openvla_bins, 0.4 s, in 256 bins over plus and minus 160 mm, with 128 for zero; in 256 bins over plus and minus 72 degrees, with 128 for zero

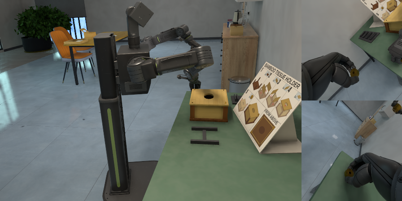R 274 -49 1647, 6 93 37, 40 -36 84, 16, tips 13 26 104, 20 55 105, 5 53 105, -8 34 49, -18 33 44. L 309 -294 1733, 6 93 36, -93 -8 35, 17, tips 14 -24 104, 20 -55 105, 6 -53 105, -9 -36 47, -18 -35 43. Base. Camera 592, -6 -93 -37

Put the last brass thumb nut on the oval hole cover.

125 85 110 128 128 128 3 128 128 128 128 128 128 128 128 128 128 129 128 128 129 128 129 135 117 128 126 127 5 128 128 128 128 128 128 128 128 128 128 128 128 128 128 128 128 128 128
